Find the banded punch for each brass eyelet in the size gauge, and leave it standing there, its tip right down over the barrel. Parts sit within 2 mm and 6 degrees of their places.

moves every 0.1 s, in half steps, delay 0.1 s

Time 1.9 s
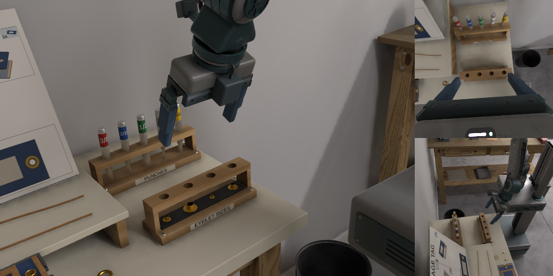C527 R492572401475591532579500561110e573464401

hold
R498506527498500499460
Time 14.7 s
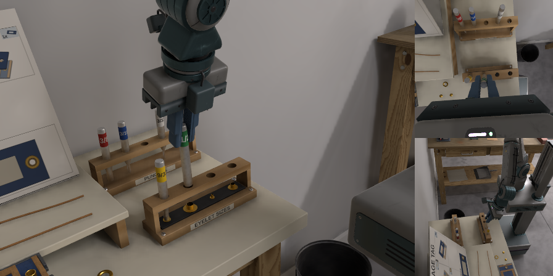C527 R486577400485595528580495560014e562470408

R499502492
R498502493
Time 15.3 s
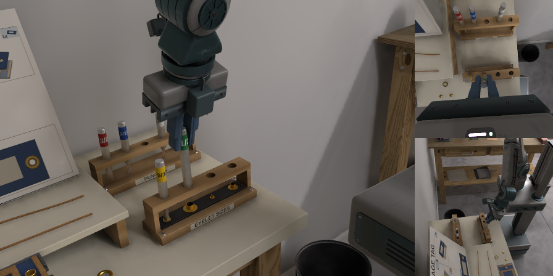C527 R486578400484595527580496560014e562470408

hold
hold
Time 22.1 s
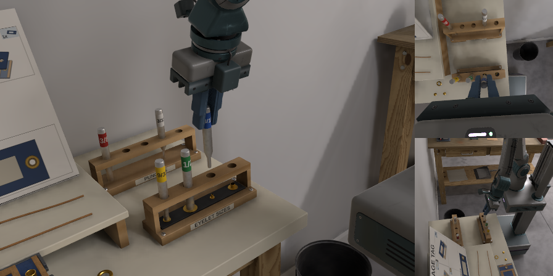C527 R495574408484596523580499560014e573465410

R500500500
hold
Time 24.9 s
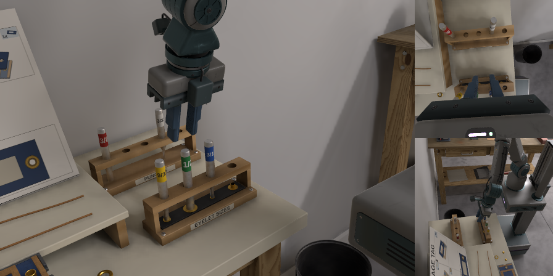C527 R479580415484596522580499560026e560474418

R384512505
R389514509
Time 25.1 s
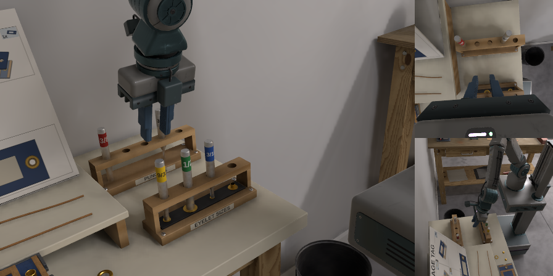C527 R471581415485596522580499560026e555478419

R409516519
R435518528
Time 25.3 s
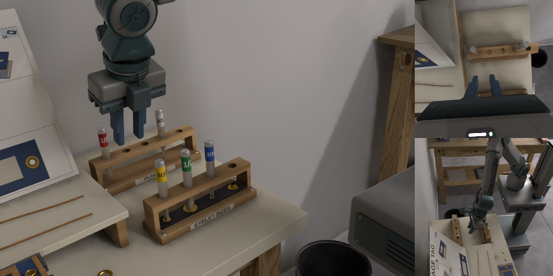C527 R460582416485596522580499560026e547485420

R466512521
hold
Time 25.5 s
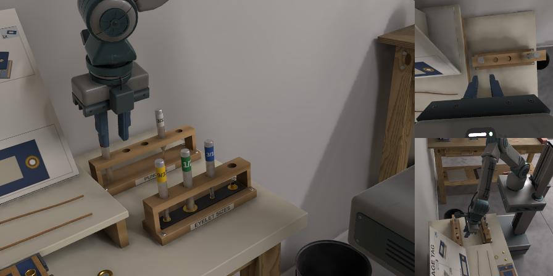C527 R453584419485596522580499560026e541491421

hold
R502498501
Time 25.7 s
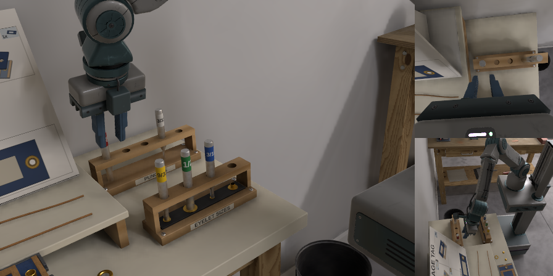C527 R453584419484596523580499560026e541491421

hold
R496504507
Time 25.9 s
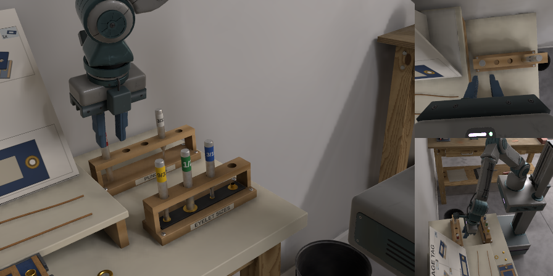C527 R453584419484596523580499560026e541491421

R488508516
R480514525
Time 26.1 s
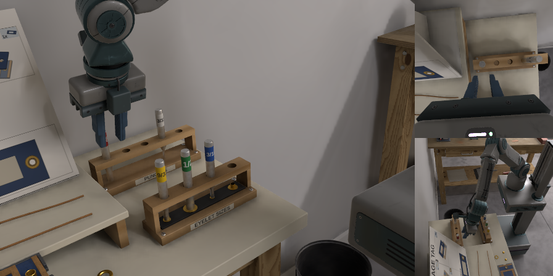C527 R453585420484596523580499560026e541491421

R477518530
R479518530
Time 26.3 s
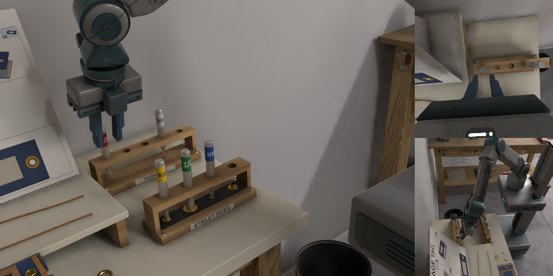C527 R450586423484596523580499560026e539493422

R481514528
R486510519e491518513
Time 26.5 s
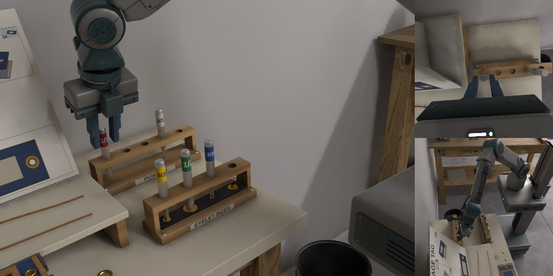C527 R448588426484596523580499560026e538496423

Re496510510
R499500502
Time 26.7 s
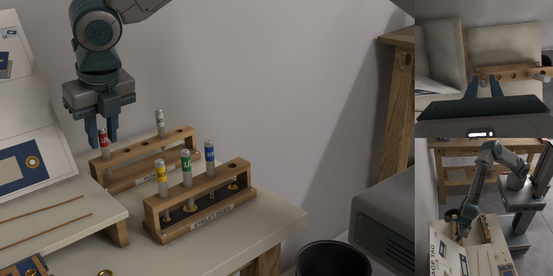C527 R447589428484596522580499560026e536498425

hold
R500500500500500500474
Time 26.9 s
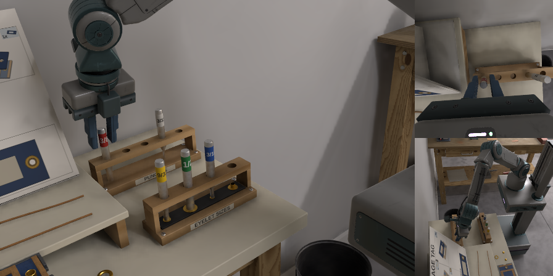C527 R447589428484596523580499560026e536498425

hold
hold
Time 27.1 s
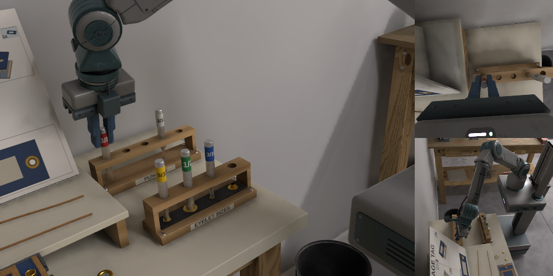C527 R447589428484596523580499560014e536498425

hold
R500488500
R500468500
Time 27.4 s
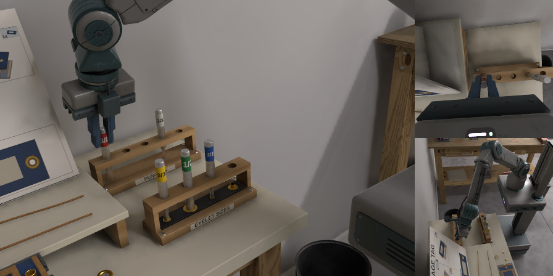C527 R447589428484596523580499560014e536498425

R500448500
R501436498
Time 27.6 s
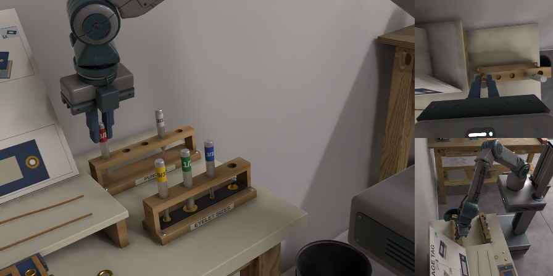C527 R447583428484596523580499560014e538496425

R507428498
R515420498
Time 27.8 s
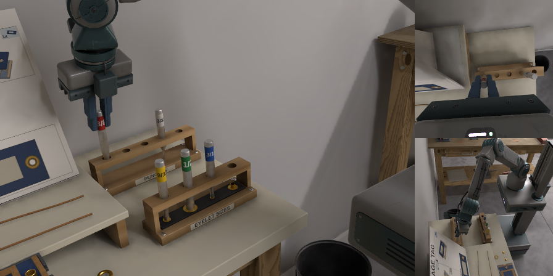C527 R447579427484596522580499560014e539495424

R541432493
R571460485
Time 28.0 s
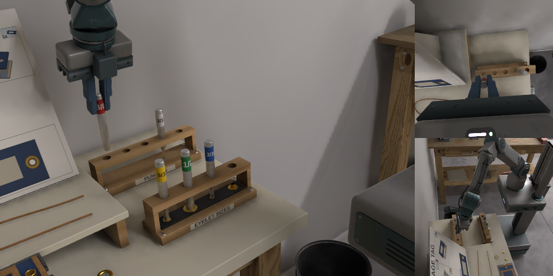C527 R449571427484596523580499560014e541491423

R596486481e576434498
R606496479500500500500e580436493
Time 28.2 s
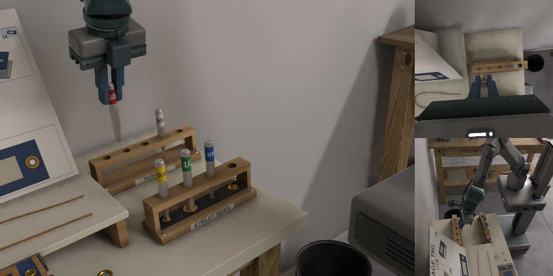C527 R457568425484596523580499560014e547485422

R606500479e580442485
R606500479
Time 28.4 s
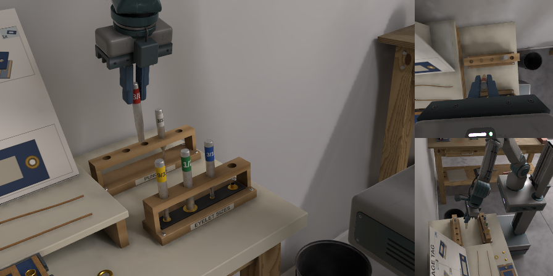C527 R468567423483596523580499560014e556479422

R605500477
R606500479
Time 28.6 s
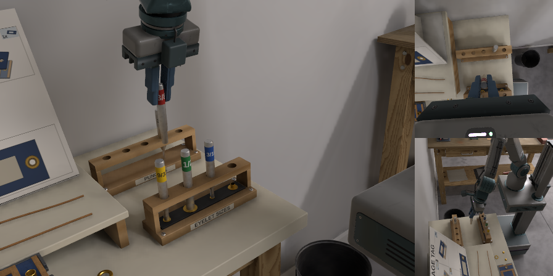C527 R478568421483596523580500560014e564473419

R603504479
R600512476
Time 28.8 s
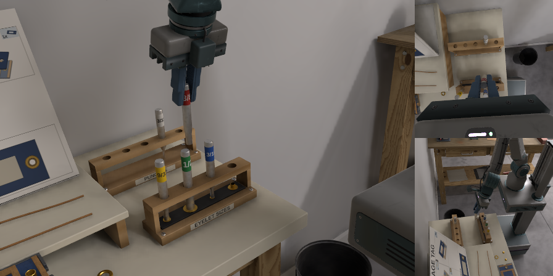C527 R489568419483596523580500560014e572468415

R582522479
R554532481
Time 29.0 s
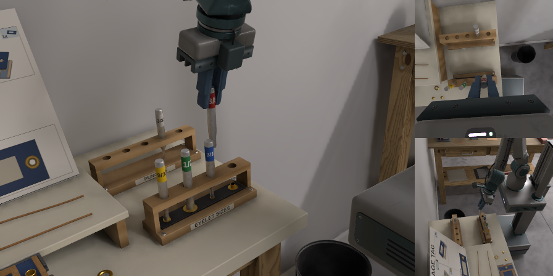C527 R499569417483596523580499560014e579464410

R526528488
R508516494
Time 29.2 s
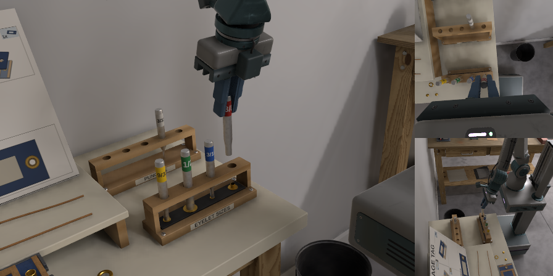C527 R504573415484596523580499560014e582462407

hold
hold
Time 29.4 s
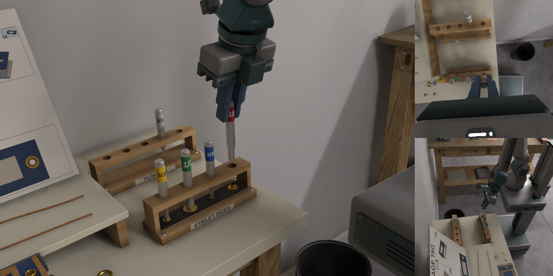C527 R504574415484596523580499560014e582462407

hold
R500508500
R500516500
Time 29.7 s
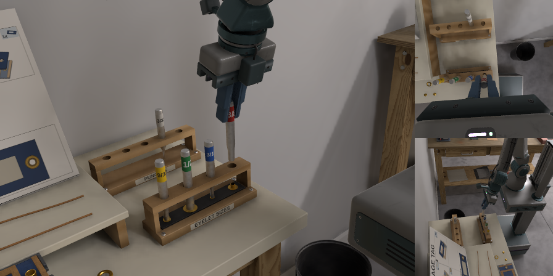C527 R504574415484596523580499560014e581462408

R500528500
R502534501
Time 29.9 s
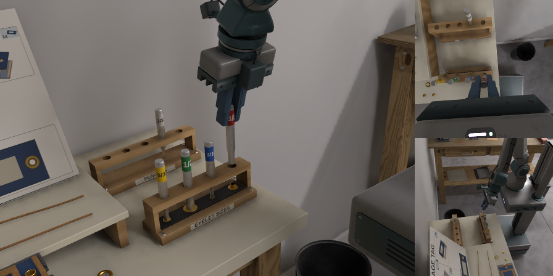C527 R504577415484596523580499560014e580463409

R500538500
R500536500
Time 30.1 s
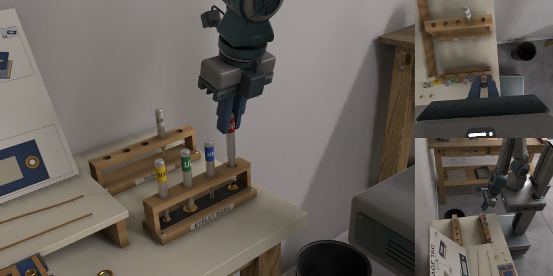C527 R504580415484596523580499560014e578464409

R500532500e477512517
R502526501
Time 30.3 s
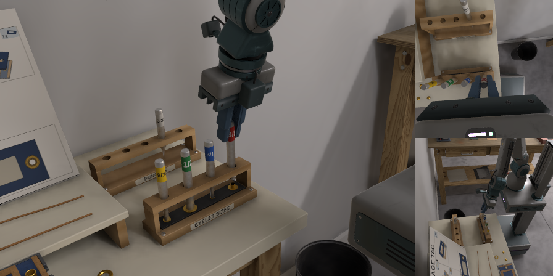C527 R504584415484596523580499560014e574466412

R501522498
R501516498
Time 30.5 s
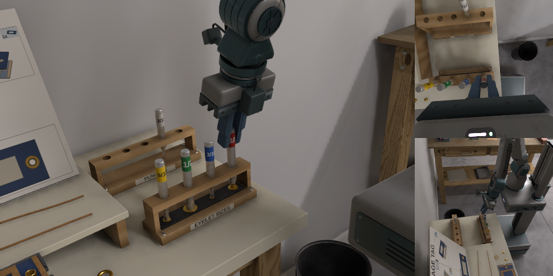C527 R504586415484596523580499560014e574466412

hold
R502502501
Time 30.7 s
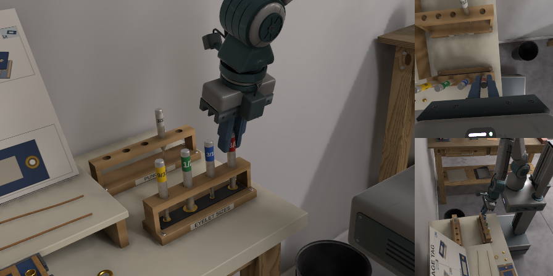C527 R504588415484596523580499560014e572467413

hold
hold
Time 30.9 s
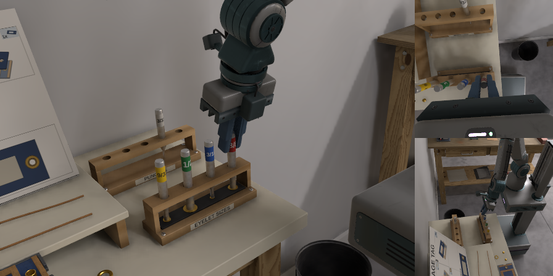C527 R504588415484596523580499560014e572467413

R500502500500500500512
hold
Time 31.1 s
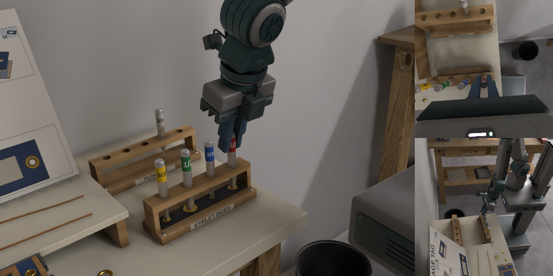C527 R504588415484596523580499560019e572467413

R500500500
hold
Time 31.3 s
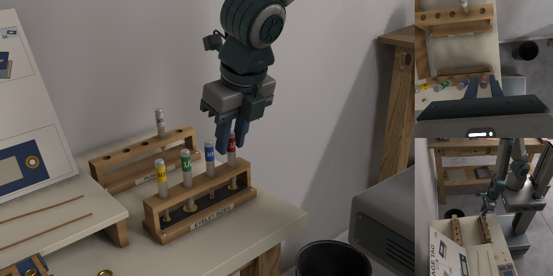C527 R504588415484596523580499560026e572467413

R501488498
R505472494
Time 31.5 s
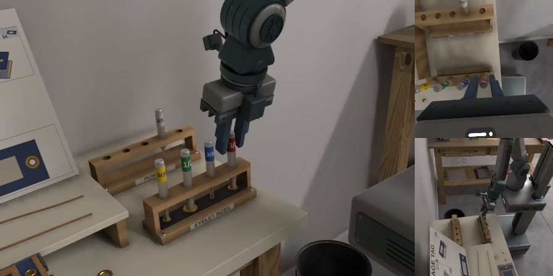C527 R504587415484596523580499560026e572467413

R514450483
R522432472
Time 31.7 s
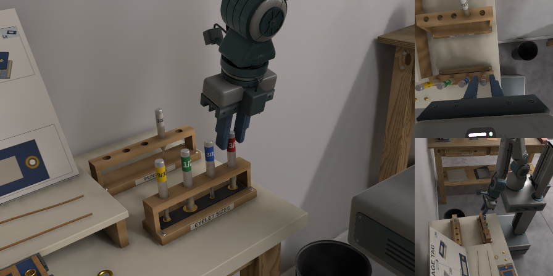C527 R505583413484596523580499560026e576464410

R529428461
R534434452
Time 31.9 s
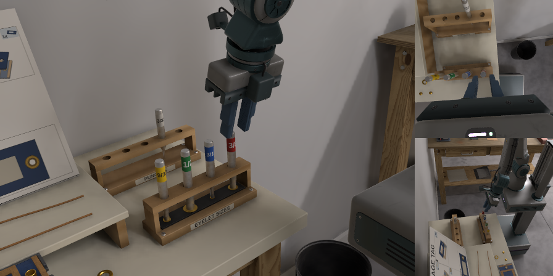C527 R508575410483596523580500560026e583461404

R535448454
R527462463
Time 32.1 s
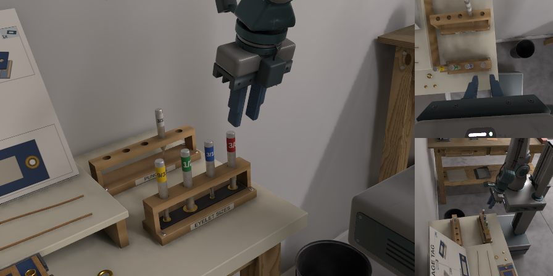C527 R512570405483596523580500560026e590459397

R517478478
R508490491
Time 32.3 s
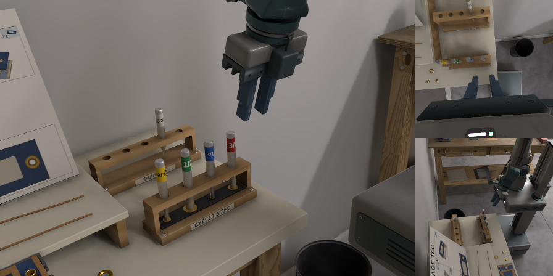C527 R513567402483596523580499560026e592458394

hold
R500500500
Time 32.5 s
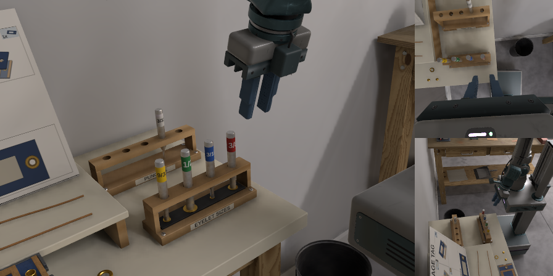C527 R514567402484596523580499560026e594458392

hold
hold
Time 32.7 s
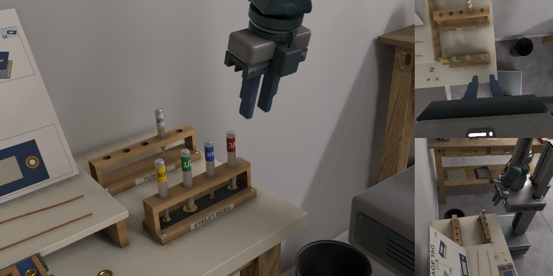C527 R514567402484596523580499560026e594458392

hold
hold
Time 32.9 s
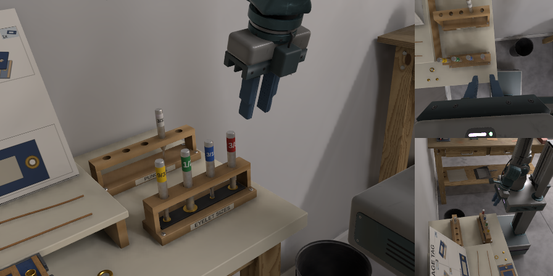C527 R514567402484596523580499560026e594458392

hold
hold
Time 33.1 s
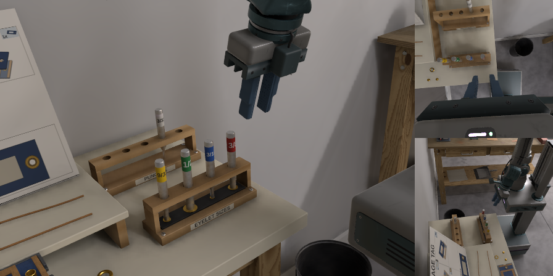C527 R514567402484596523580499560026e594458392

hold
hold
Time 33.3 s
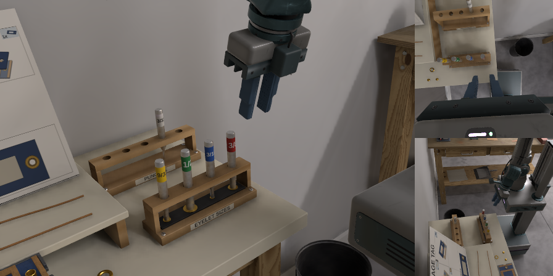C527 R514567402484596523580499560026e594458392

hold
hold
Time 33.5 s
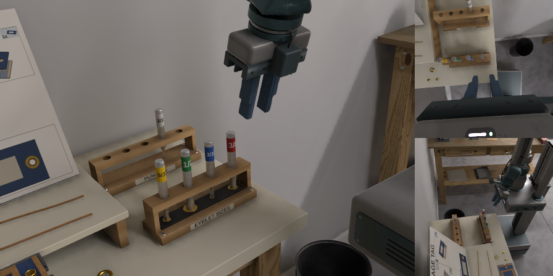C527 R514567402484596523580499560026e594458392

done
